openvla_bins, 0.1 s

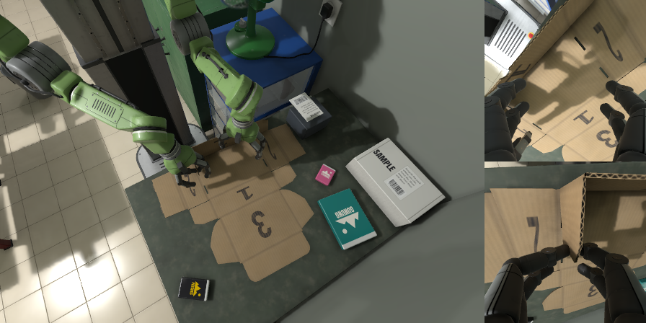R -149 46 799, 32 49 81, 85 -53 -2, 0, tips 18 0 134, 18 12 143, -18 25 147, -18 -25 147. L -1 -50 796, -2 43 90, 95 30 -12, 107, tips 18 62 146, 18 -61 147, -18 -61 147, -18 60 146. Base. Camera 799, 2 -42 -91

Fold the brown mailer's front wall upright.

128 128 128 128 128 128 0 128 128 128 128 128 128 128 128 128 128 128 128 121 122 129 127 138 150 204 128 127 128 128 129 128 128 129 128 128 126 128 128 128 128
